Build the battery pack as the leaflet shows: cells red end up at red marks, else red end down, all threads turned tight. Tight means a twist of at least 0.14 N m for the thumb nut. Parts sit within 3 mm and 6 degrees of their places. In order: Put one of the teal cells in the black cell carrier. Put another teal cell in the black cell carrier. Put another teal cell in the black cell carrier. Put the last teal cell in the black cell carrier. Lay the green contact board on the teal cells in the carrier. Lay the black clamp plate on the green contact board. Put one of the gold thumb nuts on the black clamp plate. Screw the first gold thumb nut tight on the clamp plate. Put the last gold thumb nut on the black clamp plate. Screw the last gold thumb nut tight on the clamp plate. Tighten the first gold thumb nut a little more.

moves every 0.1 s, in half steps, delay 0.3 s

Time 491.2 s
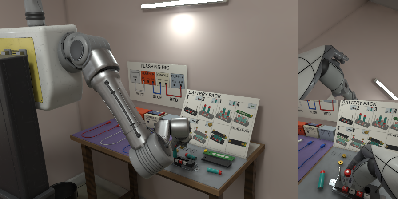C515 R523645556463586536566497575005t516536634i517565636m507548568r489546560e497593436 L394513656592483535539536416104t509510633i525388635m507387635r489387631e297587590

R499510498
R499510498
R499510498
R499508498
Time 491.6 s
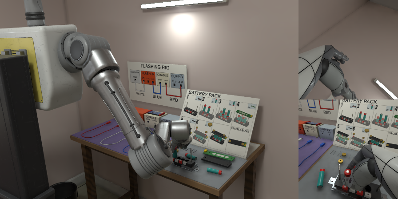C515 R523647556463586536566497575005t516536634i517565636m507548568r489546560e496594436 L394513656592483535539536416104t509510633i525388635m507387635r489387631e297587590

R499504498
hold
Rt502509498i501491497
Rt502511497i501489496
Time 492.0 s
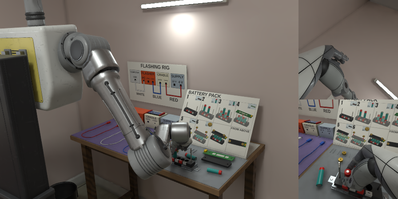C515 R523650556463586536566497575005t516536634i517565636m507548568r489546560e496594436 L394513656592483535539536416104t509510633i525388635m507387635r489387631e297587590

Rt502508498i501491497
Rt501503499i501497499
Rt500499500i500501500
hold
Rt500499500i500501500
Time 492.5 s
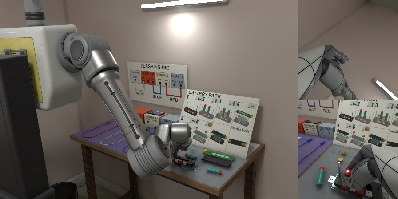C515 R523650556463586536566497575004t516536634i517565635m507548568r489546560e496594436 L394513656592483535539536416104t509510633i525388635m507387635r489387631e297587590

Rt500499500i500501500
Rt500497500i500503500
Rt499494500i499506500m500499503r500499503
Rm500497505r500499506
Ri499503500m500499507r500499506
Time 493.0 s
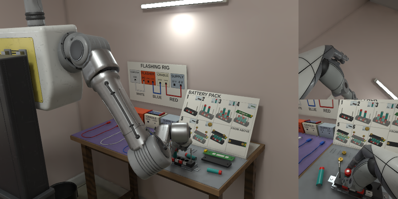C515 R523650556463586536566497575008t516534634i517567636m507548568r489546560e496594437 L394513656592483535539536416104t509510633i525388635m507387635r489387631e297587590

Rt500499500r500499506
Rm500500503r500499505
R499496498i500499500m500500502r500499504
R499484498m500500502r500499502
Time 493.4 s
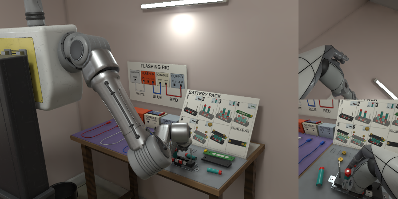C515 R523650556463586536566497575015t515529634i516573636m507546574r489545566e496594437 L394513656592483535539536416104t509510633i525388635m507387635r489387631e297587590

R500468500499500498500m500500502
R502448503494502492500m500500502
R505434506487502485500m500500502
R507436512477504475500m500501502
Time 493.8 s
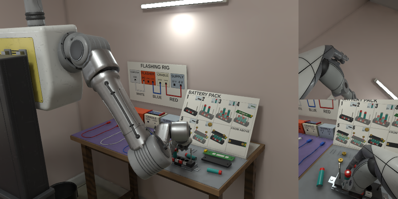C515 R523648556463586536566497575015t515529634i516573636m507546577r489544571e496594436 L394513656592483535539536416104t509510633i525388635m507387635r489387631e297587590

R511450519467506465500
R514472522462508461500m499501502
R517490523460508460500
R517506523458508459500
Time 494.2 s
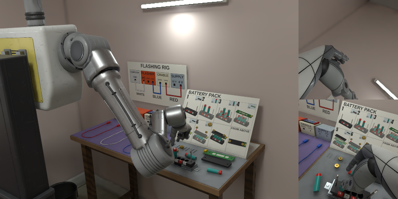C515 R525636558477594525567497574015t515529634i516573636m507546579r489543571e498594439 L394513656592483535539536416104t509510633i525388635m507387635r489387631e297587590

R515516524458508459500
R514524522458508459500e518514596
R515530521456508460500
R517538523456508463500
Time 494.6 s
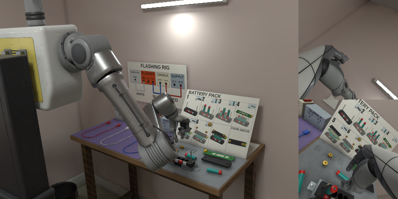C515 R530635562506600498571498570015t515529634i516573636m506547580r489543571e502599455 L394513656592483535539536416104t509510633i525388635m507387635r489387631e297587590

R515542524456506463500
R517548523456506463500
R515550521458506464500
R516550518462506468500
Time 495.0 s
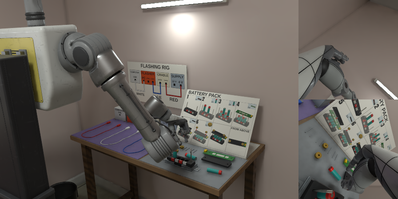C515 R534642565530589467575499566015t515529634i516573636m506547580r489543571e504602474 L394513656592483535539536416104t509510633i525388635m507387635r489387631e297587590

R513546515468504474500
R509538508477502482500
R505528504486500488500
R503514500494500495500
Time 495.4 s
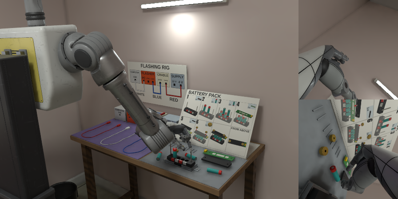C515 R538652569548566441578500563015t515529634i516573636m506547580r489543571e502603494 L394513657592483535539536416104t509510633i525388635m507387635r489387631e297587590

hold
hold
hold
R500500497
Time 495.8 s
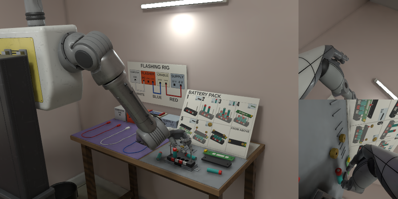C515 R539656570552556435578500562015t515529634i516573636m506547580r489543571e499603502 L394513656592483535539536416104t509510633i525388635m507387635r489387631e297587590

hold
R499500496
hold
R500500497
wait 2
R500510497e504496505
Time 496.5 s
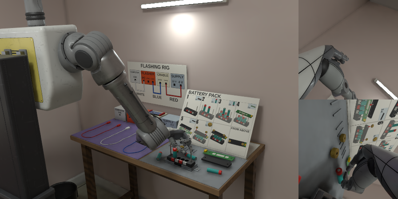C515 R539656569552556435578500562015t515529634i516573636m506547580r489543571e499603502 L394513656592483535539536416104t509510633i525388635m507387635r489387631e297587590

R500520497
R500522497
R499520498
R500512497
R500504497
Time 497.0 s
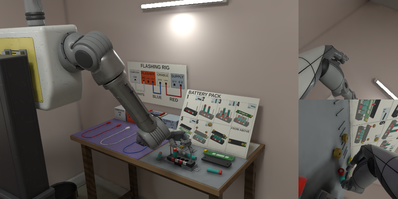C515 R539659569552556435578500562015t515529634i516573636m506547580r489543571e499603503 L394513656592483535539536416104t509510633i525388635m507387635r489387631e297587590

hold
hold
Rt500503500i500495500
Rt500504500i500494500
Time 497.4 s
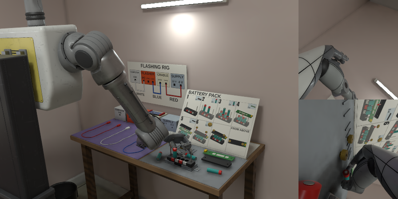C515 R539662570552556435578500562015t515529634i516573636m506547580r489543571e498604503 L394513656592483535539536416104t509510633i525388635m507387635r489387631e297587590

Rt501504500i501494499
Rt501504500i501493499
Ri500495500
Rt500501500i499501500
Rt500506498i500495498m500500499
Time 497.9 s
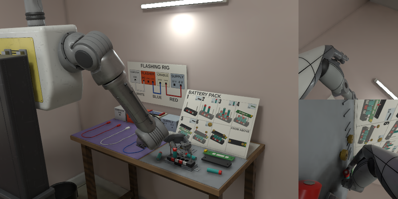C515 R539662570552556435578500562008t516533634i517566635m506547580r489543571e498604503 L394513656592483535539536416104t509510633i525388635m507387635r489387631e297587590

Rt501513496i502488495m500500496r500500497
Rt501517494i503483493
Rt501516495i503484494m500500497r500500497
R499490496503498500500t501517495m500500497r500500497
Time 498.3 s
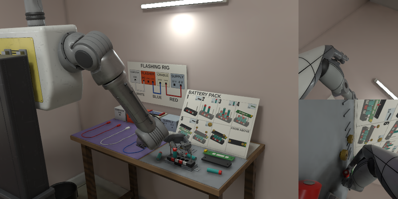C515 R539662570552556435578500562006t516534634i517565635m506547580r489543571e498604503 L394513656592483535539536416104t509510633i525388635m507387635r489387631e297587590

R499476496504498502500t501517495m500500497r500500497
R499462488512496509500t501517495m500500497r500500497
R497448482521490519500t501516495i502484494m500500497r500501497
R497442472530486528500t501516495m500500497r500501497
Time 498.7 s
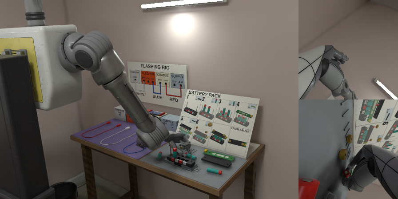C515 R539661569552557436578500563005t516535634i518564635m506548576r489544566e498604503 L394513657592483535539536415104t509510633i525388635m507387635r489387631e297587590

R496444468535482534500t501516494m500500497r500501497
R497450465537480537500t501516494m500500497r500501498e536476390
R497456465537480540500t501516495m500500497e533468389
R495462466535480541500t501516495m500501497r500502499e528462393
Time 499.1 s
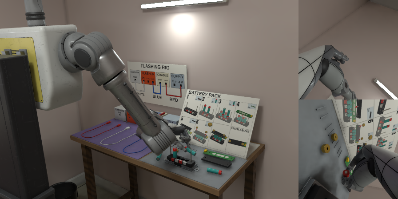C515 R538651566546574452572500569005t516535634i517564635m507548572r489544563e504603489 L394513656592483535539536415104t509510633i525388635m507387635r489387631e297587590

R496466468534480542500t501516495
R498470467532480546500t501516495
R498474467531480549500t501516495
R499478468530480548500t501516495
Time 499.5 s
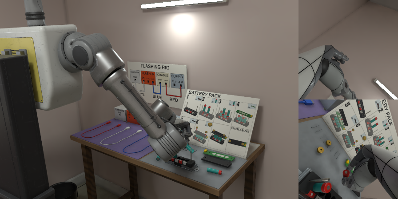C515 R536643561527594479561500579005t516535633i517564635m507549568r489546561e510596465 L394513656592483535539536416104t509510633i525388635m507387635r489387631e297587590

R499482468528482549500t501516495
R499488468527482550500t501516495
R500494470523480552500t501516495
R503498473522482551500t501516495
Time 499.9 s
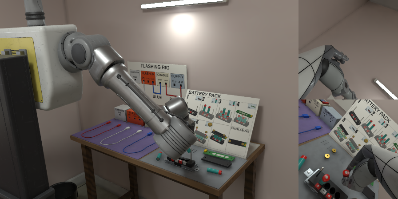C515 R535638555495600502548500588005t516535633i517564635m507549568r489547560e515585446 L394513656592483535539536416104t509510633i525388635m507387635r489387631e297587590

R505506476518486544500t501516495
R505514479512490533500t501516495
R505520486508494521500t501516495
R502518493505498514500t501516495
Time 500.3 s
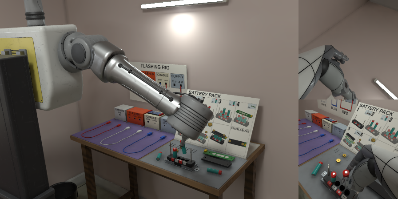C515 R533637550460590515535500594005t516535633i517564635m507549568r489547560e525566437 L394513656592483535539536416104t509510633i525388635m507387635r489387631e297587590

Rt501516495
R499500498t501516495
Rt500516495
Rt500516495
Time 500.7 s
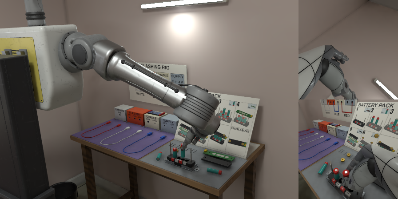C515 R533640548447583518532500595005t516535633i517564635m507549568r489547560e530560439 L394513656592483535539536416104t509510633i525388635m507387635r489387631e297587590

Rt500516495
Rt500516495
R497498500t500517495
Rt500517495
Rt500516495
Rt500516494
Rt500516494
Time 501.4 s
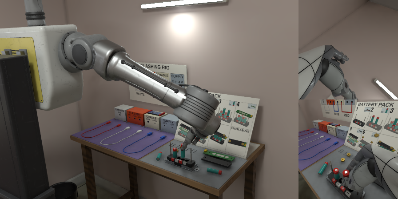C515 R533640549447583518532500595005t516535634i517564635m507549568r489547560e530560440 L394513656592483535539536416104t509510633i525388635m507387635r489387631e297587590

Rt500516494
R498502501t500516495
R497506502499498498500t500516495
R495508504t500516495
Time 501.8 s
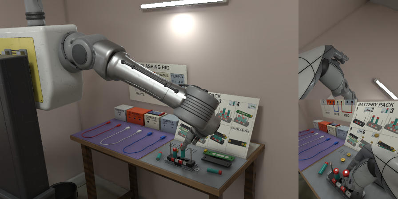C515 R533640549447583518532500595005t516535633i517564635m507549568r489547560e530560440 L394513656592483535539536416104t509510633i525388635m507387635r489387631e297587590

R497508502499500498500t500516495e504500509
R498508501t500516495e503502508
R499508498t500516495
R499508498t500516495
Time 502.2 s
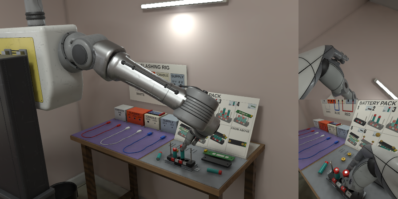C515 R532642549447583517531500595005t516535633i517564635m507549568r489547560e530561441 L394513656592483535539536416104t509510633i525388635m507387635r489387631e297587590

R499510498t500516495
R499510498t500516495
R499510498t500516495
R499510498t500516495
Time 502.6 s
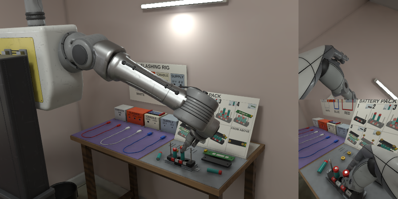C515 R532644550447583517531500595005t516535633i517564635m507549568r489547560e530562442 L394513656592483535539536416104t509510633i525388635m507387635r489387631e297587590

R497510500t500516495
R497508500t500516495
R499508498t500516495
R499508498t499516495
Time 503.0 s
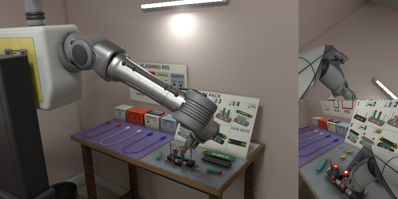C515 R532647549447583517531500595005t516535633i517564635m507549568r489547560e529564442 L394513656592483535539536416104t509510633i525388635m507387635r489387631e297587590

R499506498t499516495
Rt499516495
Rt499516495
Rt499516495
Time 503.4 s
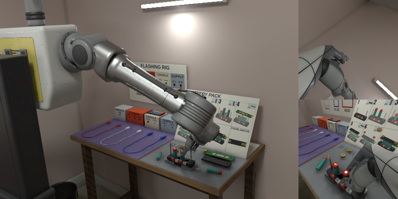C515 R532649550447583517531500595005t516535633i517564635m507549568r489547560e529565443 L394513656592483535539536416104t509510633i525388635m507387635r489387631e297587590

Rt499512497i502489497
Rt500503499i501497499
Rt500499500i500501500
hold
Rt500499500i499501500
hold
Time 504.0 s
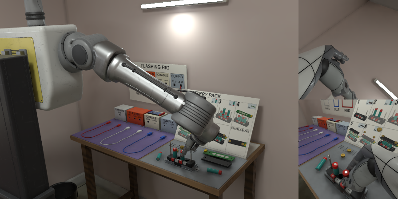C515 R532649549447583517531500595007t516534634i517564635m507549568r489547560e529566443 L394513656592483535539536416104t509510633i525388635m507387635r489387631e297587590

Rt500497500i500503500
Rt500497500i500503500
Ri500503500m500500501r500499501
Ri500503500m500499505r500498505
Rm500499504r500497507
Rt500499500i500502500m500499507r500498507
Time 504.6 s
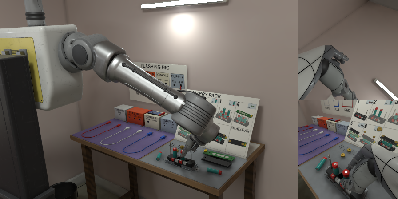C515 R532649549447583517531500595012t515530634i517568635m507549568r489547560e529566443 L394513656592483535539536416104t509510633i525388635m507387635r489387631e297587590

R499494498t500499501m500501505r500499506
R499480498499500498500m500501504
R500462497499500496500i499500500m500500502
R505438494497502490500m500500502r500500501
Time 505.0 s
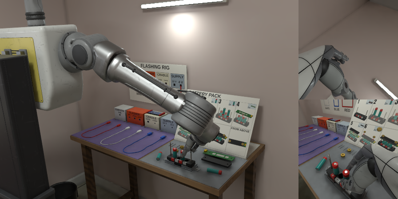C515 R532649549447583517531500595014t515530634i517572635m507547574r489544568e529566443 L394513656592483535539536416104t509510633i525388635m507387635r489387631e297587590

R511426487494504482500m500500502
R520432480489506468500m500500502
R530450473484510455500m500500502
R535476470481512447500
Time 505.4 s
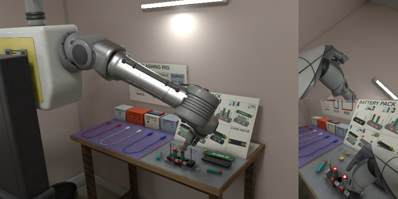C515 R534640549452587516532501595015t515529635i516572635m507548577r489543571e530560440 L394513656592483535539536416104t509510633i525388635m507387635r489387631e297587590

R539500469479512444500m500499502
R542522469477512445500
R542540469474514445500
R542556469474514445500
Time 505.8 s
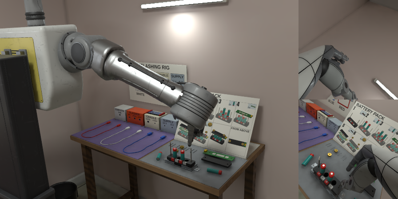C515 R541632543484598506539501592015t515529635i516572635m507548579r489543571e527557433 L394513656592483535539536416104t509510633i525388635m507387635r489387631e297587590

R541566468473512446500
R533572471476510453500
R526572478479508461500
R517560485485506476500
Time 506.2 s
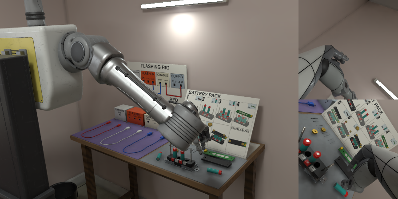C515 R553641536522597488548500588015t515529635i516572635m507547581r489543571e518572433 L394513656592483535539536416104t509510633i525388635m507387635r489387631e297587590

R507544492492502489500
R502522496496500495500
hold
R498500497
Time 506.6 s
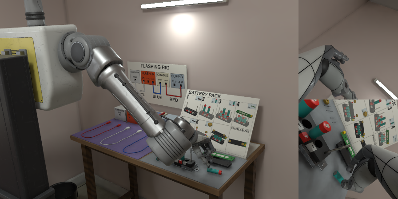C515 R559654531541587475552500585015t515529635i516572635m507547581r489543571e510585438 L394513656592483535539536416104t509510633i525388635m507387635r489387631e297587590

hold
hold
hold
R500510500
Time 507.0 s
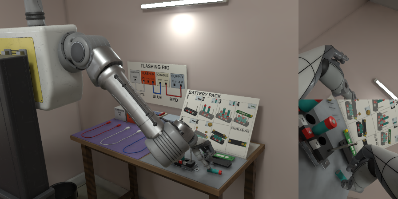C515 R559656531543587474552500585015t515529635i516572635m507547581r489543571e509587439 L394513656592483535539536416104t509510633i525388635m507387635r489387631e297587590

R500522500
R499526498
R499522498
R499512498
hold
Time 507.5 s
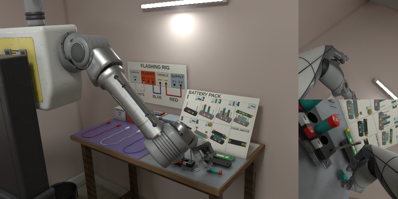C515 R559658531543587474552500585015t515529635i516572635m507547581r489543571e508588440 L394513656592483535539536416104t509510633i525388635m507387635r489387631e297587590

hold
Rt500503500
Rt501506500i500496501
hold
Rt501505500i501495500
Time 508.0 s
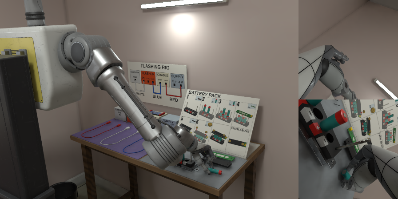C515 R559661531543587474552500585014t515529635i516572635m507547581r489543571e507589441 L394513656592483535539536416104t509510633i525388635m507387635r489387631e297587590

Rt501505500i501493499
Rt501505500i501492500
Rt500501499i500497499
Rt501508497i501492497m500500498r500500499
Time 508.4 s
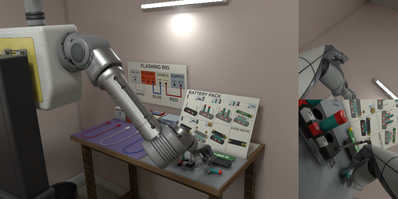C515 R559661531543587474552500585006t516535635i516569636m507547581r489543571e507589441 L394513656592483535539536416104t509510633i525388635m507387635r489387631e297587590

Rt501515494i502485494m500500496r500500497
Rt501514496i502487496
R499498498t500508498i501492498m500500496r500500497
R499486498t500508498m500500497r500500497
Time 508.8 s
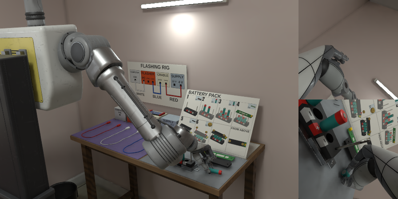C515 R559661531543587474552500585004t516537634i517567636m507547580r489543571e507589441 L394513656592483535539536416104t509510633i525388635m507387635r489387631e297587590

R499468498501500502500t500508498m500500497r500500497
R497446500504500505500t500508498m500500497r500500497
R494428502507498510500e531458478
R492410503511496519500t501509497i502491497m500500497r500501497e543438471
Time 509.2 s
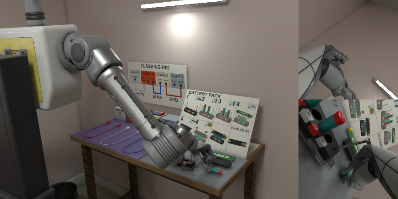C515 R559659531543587474552500585004t516537634i517567636m507547575r489544567e507589441 L394513656592483535539536416104t509510633i525388635m507387635r489387631e297587590

R489400505516496528500t501511496i502489496m500500497r500501497e550422466
R483398507520494537500t501513496i502487496m500500497e551408465
R478404511525492544500t501515495i502486495m500501497r500501498e551396465
R477416512527492550500t501517495i502484495e546394471
